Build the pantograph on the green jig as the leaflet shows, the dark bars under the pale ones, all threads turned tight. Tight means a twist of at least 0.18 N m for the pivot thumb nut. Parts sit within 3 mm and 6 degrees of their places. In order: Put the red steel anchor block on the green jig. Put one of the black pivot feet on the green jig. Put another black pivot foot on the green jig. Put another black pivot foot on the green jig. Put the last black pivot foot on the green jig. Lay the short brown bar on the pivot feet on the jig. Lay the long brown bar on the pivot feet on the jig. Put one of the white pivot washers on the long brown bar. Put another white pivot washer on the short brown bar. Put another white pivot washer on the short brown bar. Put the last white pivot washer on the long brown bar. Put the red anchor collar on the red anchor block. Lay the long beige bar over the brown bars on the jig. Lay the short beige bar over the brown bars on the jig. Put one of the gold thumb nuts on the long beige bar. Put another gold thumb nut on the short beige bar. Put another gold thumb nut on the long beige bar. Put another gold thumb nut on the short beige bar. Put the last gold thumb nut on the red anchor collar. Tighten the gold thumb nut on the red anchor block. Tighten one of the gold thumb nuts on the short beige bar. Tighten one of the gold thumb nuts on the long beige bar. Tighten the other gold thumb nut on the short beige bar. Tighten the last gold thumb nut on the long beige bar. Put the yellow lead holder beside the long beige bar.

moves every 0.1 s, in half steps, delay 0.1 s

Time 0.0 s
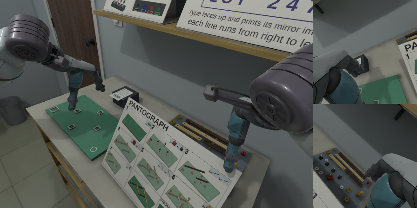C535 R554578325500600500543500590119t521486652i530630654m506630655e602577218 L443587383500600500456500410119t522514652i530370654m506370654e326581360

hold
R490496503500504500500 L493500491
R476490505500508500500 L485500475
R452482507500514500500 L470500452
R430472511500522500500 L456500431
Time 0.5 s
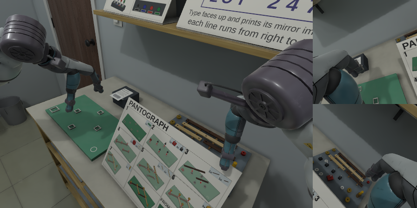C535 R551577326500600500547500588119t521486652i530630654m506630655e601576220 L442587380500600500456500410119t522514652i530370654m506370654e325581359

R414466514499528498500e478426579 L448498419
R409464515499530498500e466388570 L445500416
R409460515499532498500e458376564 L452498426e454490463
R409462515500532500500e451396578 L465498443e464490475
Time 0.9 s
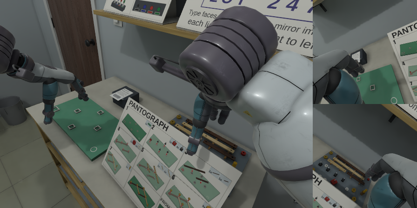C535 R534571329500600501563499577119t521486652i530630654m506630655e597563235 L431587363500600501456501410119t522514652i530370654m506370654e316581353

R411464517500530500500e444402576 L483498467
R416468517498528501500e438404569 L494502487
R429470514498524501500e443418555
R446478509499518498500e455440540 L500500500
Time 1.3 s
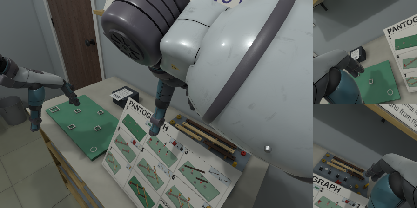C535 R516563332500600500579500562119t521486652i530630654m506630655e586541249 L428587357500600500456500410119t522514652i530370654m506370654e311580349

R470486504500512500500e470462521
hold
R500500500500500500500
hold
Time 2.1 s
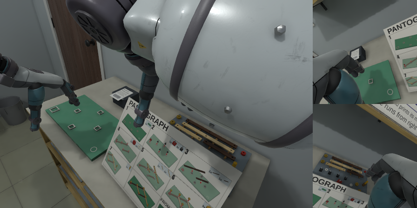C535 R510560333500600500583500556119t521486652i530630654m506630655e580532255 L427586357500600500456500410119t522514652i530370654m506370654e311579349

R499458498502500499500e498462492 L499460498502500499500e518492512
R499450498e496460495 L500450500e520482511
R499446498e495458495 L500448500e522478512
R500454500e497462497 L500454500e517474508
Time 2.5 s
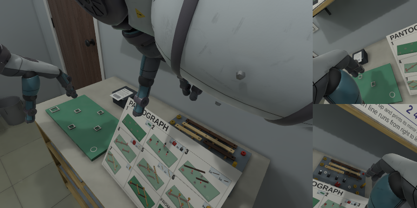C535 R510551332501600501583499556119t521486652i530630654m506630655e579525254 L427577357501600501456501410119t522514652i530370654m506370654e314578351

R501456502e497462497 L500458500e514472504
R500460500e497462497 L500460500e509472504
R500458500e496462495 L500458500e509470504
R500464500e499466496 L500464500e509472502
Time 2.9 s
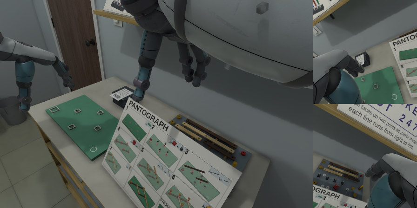C535 R510542332501600500583499556119t521486652i530630654m506630655e578517253 L427568357500600501456501410119t522514652i530370654m506370654e317572352

R500462500e497464497 L500462500e509472502
R500460500e497462497 L500460500e509472502
R500458500e497460497 L500456500e509468502
R500456500e497460497 L500456500e509466502
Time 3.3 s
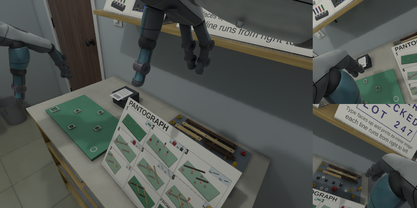C535 R510533332501600501583499556119t521486652i530630654m506630655e577510252 L427560357501600501456501410119t522514652i530370654m506370654e319567352

R500456500e497460497 L500458500e509468502
R500460500e497462497 L500460500e509470502
R501462502e497464497 L502462501e509472502
R501468502e498468499 L501468502e511478501
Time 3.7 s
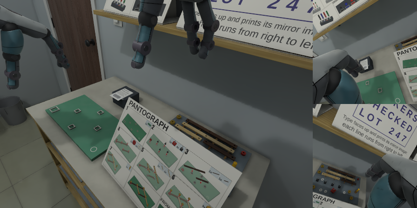C535 R510525332501600500583499556119t521486652i530630654m506630655e576501251 L427551357501600501456501410119t522514652i530370654m506370654e320560353

R501478502e499472498 L501478502e505482496
R501492502e502482499 L501492502498500501500e503492497
R501500502498500501500 Le504502499
hold
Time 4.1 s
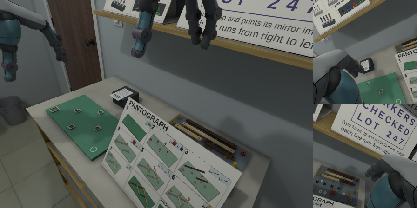C535 R510521333501600500583499556119t521486652i530630654m506630655e576496251 L428547357500600500456500410119t522514652i530370654m506370654e321557352

hold
hold
hold
B501502494
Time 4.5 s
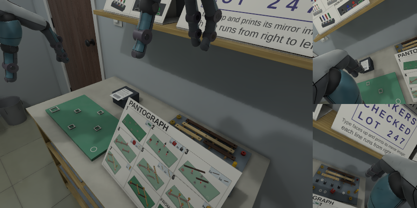C535 R510521333500600500583500556119t521486652i530630654m506630655e576496251 L428548358500600500456500410119t522514652i530370654m506370654e322557352

B503505482
B505510467
B507515453
B509519441
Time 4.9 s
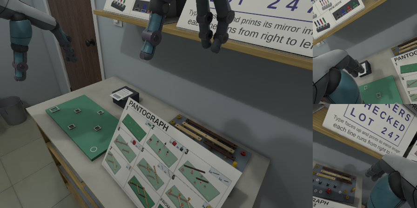C535 R516521329500600500586500551119t521486652i530630654m506630655e577496246 L435547359500600500450500413119t522514652i530370654m506370654e327557359

B511521432
B512522426
B513523423
B512523424
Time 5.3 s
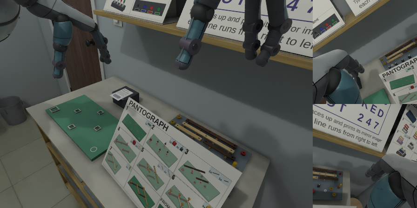C535 R532521317500600500594500533119t521486652i530630654m506630655e575496225 L458547362500600500434500425119t522514652i530370654m506370654e351557382

B512522428
B510520435
B509517445
B506513458
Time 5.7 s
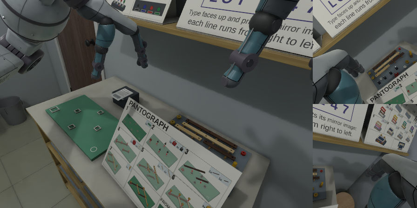C535 R545521302500600500599500514119t521486652i530630654m506630655e569496201 L482547361500600500420500439119t522514652i530370654m506370654e382557402

B504508472
B502504487
hold
hold
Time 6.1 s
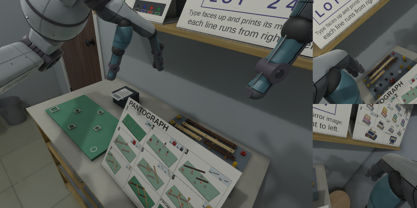C535 R549521296500600500600500507119t521486652i530630654m506630655e565496192 L491547359500600500416500445119t522514652i530370654m506370654e397557408

hold
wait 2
E501500
E516504
E545511
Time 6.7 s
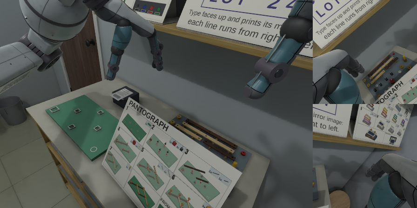C535 R549521296500600500600500507119t521486652i530630654m506630655e565496192 L490547359500600500417500445119t522514652i530370654m506370654e397557408

E578520
E602526
E607528
E592524
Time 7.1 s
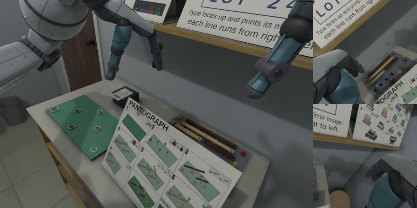C535 R549521296500600500600500507119t521486652i530630654m506630655e565496192 L490547359500600500417500445119t522514652i530370654m506370654e397557408

E560516
hold
hold
hold
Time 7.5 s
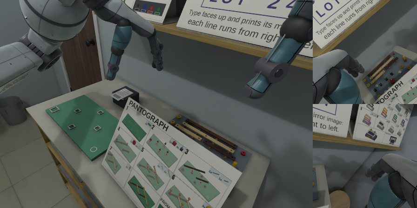C535 R549521296500600500600500507119t521486652i530630654m506630655e565496192 L490547359500600500417500445119t522514652i530370654m506370654e397557408

hold
hold
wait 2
Le482484502
Le469466501
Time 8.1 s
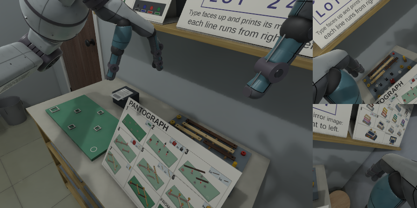C535 R549521296500600500600500507119t521486652i530630654m506630655e565496192 L490547359500600500416500445119t522514652i530370654m506370654e397557408

Le463458500
Le465458498
Le465462498
Le466460496
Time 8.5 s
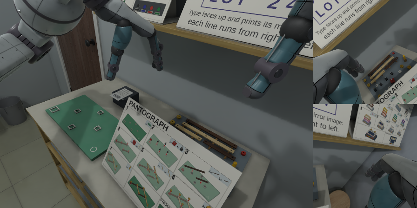C535 R549521296500600499600500507119t521486652i530630654m506630655e565496192 L490547359500600500417500445119t522514652i530370654m506370654e391550408

Le470462495
Le472464494
Le474466494
Le474466494
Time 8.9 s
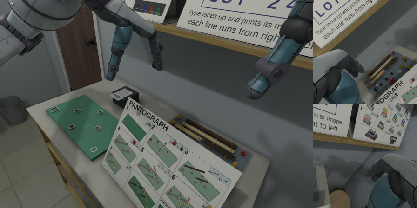C535 R549521296500600499600500507119t521486652i530630654m506630655e565496192 L490547359500600500417500445119t522514652i530370654m506370654e385542407

Re498500500 Le474470494
Le476470493
Le478472493
Le480470492
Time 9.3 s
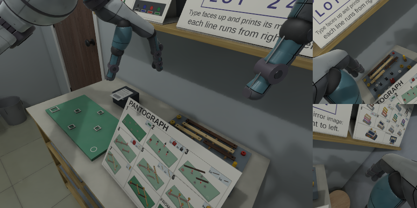C535 R549521296500600499600500507119t521486652i530630654m506630655e565495192 L490547359500600500417500445119t522514652i530370654m506370654e380536406

Le482472492
Le482472492
Le482474492
Le484474491
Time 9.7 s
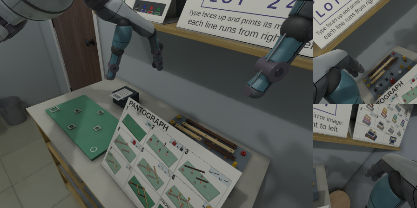C535 R549521296500600500600500507119t521486652i530630654m506630655e565495192 L490548359500600500417500445119t522514652i530370654m506370654e376529405

Le482474492
Le484476491
Le484476491
Le485470489
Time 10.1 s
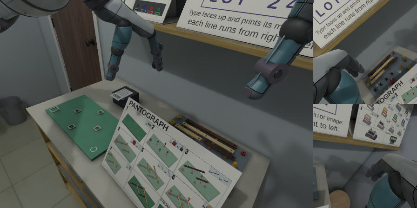C535 R549521296500600499600500507119t521486652i530630654m506630655e565496192 L490548359500600500417500445119t522514652i530370654m506370654e373524403

hold
hold
hold
hold
Li499500500m500504500
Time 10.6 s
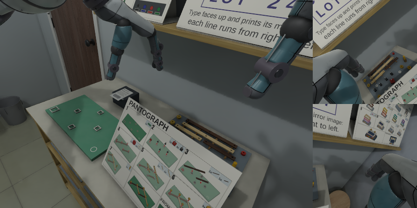C535 R549521296500600500600500507119t521486652i530630654m506630655e565495192 L490547359500600500417500445119t522514652i530370654m506370654e371520402

Li497500500m500529496
Li494500499m501562475
Li493500499m502562452
Lm502538450
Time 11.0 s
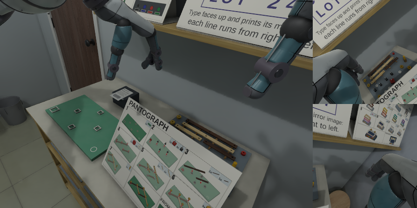C535 R549521296500600500600500507119t521486652i530630654m506630655e565495192 L490547359500600500417500445097t522514652i525371653m506421639e371521402

Lm502514470
Lm501504490
Lm500502493
hold
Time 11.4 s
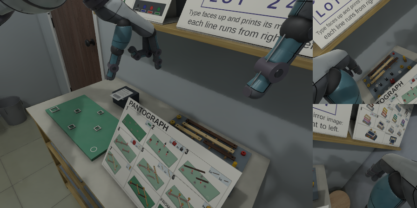C535 R549521296500600500600500507119t521486652i530630654m506630655e565495192 L490547359500600500417500445085t522514652i522371653m509445598e371521402

hold
hold
hold
L512510507500504500500t500499500i500508502
L528522516500510500500t500496501i500512502e514522509
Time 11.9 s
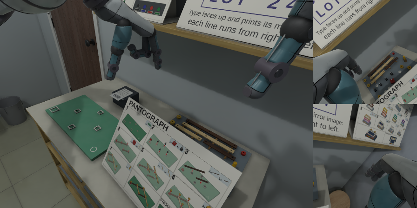C535 R549521296500600500600500507119t521486652i530630654m506630655e565495192 L490547359500600500417500445085t522514652i522371653m508446593e371521402

L550540530500516500500t500493501i500513501e523528511
L569554540500522500500t500491501i500511500e527528512
L580568545500528500500t500490500i500510500e527526512
L584576544500532498500t500489500i500510500e533526511
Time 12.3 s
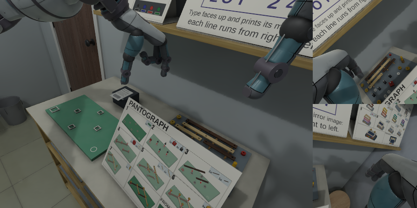C535 R549521296500600499600500507119t521486652i530630654m506630655e565496192 L499554364499600500411500454069t522506653i522386654m508446593e375525404

L583584538500536498500t500489500i500510500e536532512
L579590533500542498500t500489500i500510500e538534512
L570602521500550498500t500489500i500510500e533536511
L561608508499556496500t499489500i500510500e533536509
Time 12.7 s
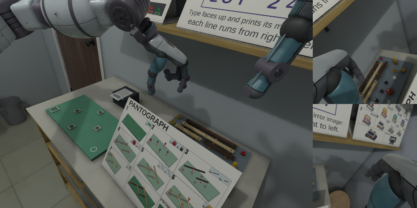C535 R549521296500600499600500507119t521486652i530630654m506630655e565495192 L516571372498600500402498478049t522492653i522399654m508446593e384531406

L549610497499558496500t500489500i500505500
L539606489499560496500t500490500i500504500
L529604485500560498500t500499500i500504500
L525602484500562498500t501490499i502515498m500500497
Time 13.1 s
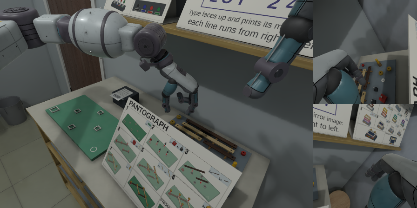C535 R549521296500600499600500507119t521486652i530630654m506630655e565495192 L527593372499600500402499519031t522479653i522408655m508446593e392538408

L522598489500562498500t500499500i500501500m500499500e554544502
L521594493498562499500t500497500e555544500
L523586503498560500500i499493501m500500502
L525582511500560500500
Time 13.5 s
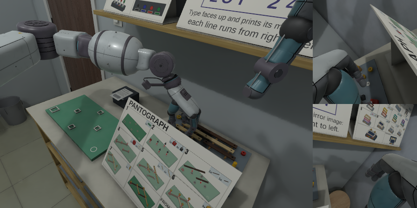C535 R549521296500600499600500507119t521486652i530630654m506630655e565495192 L532613370500600500419500559025t522475653i522412654m508445592e403548408

L525578519500558500500
L527564527500552500500
L523544528500540500500e565524489
L518528523502526500500
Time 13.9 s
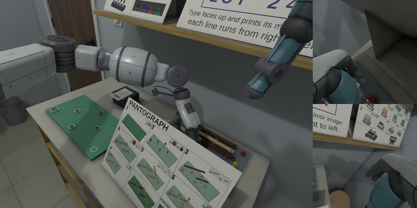C535 R549521296500600499600500507119t521486652i530630654m506630655e565495192 L537629373500600499449501586026t522474653i522410655m508446593e417559406

L509512514502512500500
hold
hold
hold
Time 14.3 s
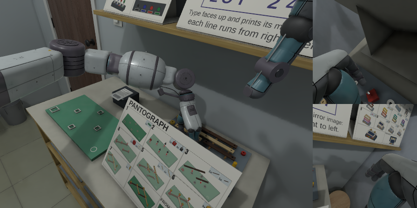C535 R549521296500600500600500507119t521486652i530630654m506630655e565495192 L540632376501600500460501592026t522474653i522410655m508446593e423561405

L502504501500496502500t500501500i500499500
L505506503500490502500
L505508503500488500500
L502508501500488500500
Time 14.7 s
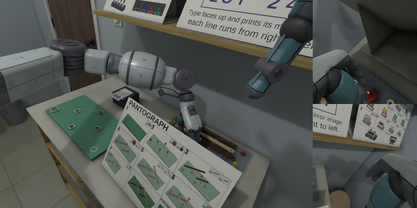C535 R549521296500600500600500507119t521486652i530630654m506630655e565496192 L540633377500600500457500590026t522475653i522409655m508446593e423561405

L500506500500492500500
L500502500
hold
hold
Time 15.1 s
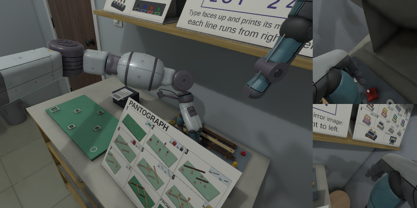C535 R549521296500600500600500507119t521486652i530630654m506630655e565496192 L540634377500600500452500588027t522475653i522409655m508446593e422561405

L504512493500498500500
L509524486
L509534484500498500500
L507534488
L503534493500498500500e503510497
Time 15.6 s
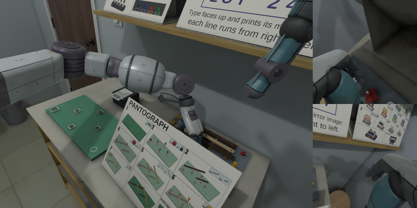C535 R549521296500600500600500507119t521486652i530630654m506630655e565496192 L542638375500600500451500587027t522475653i522409655m508446593e424563405

L501530496e501506498
L500520498
L500516498
hold
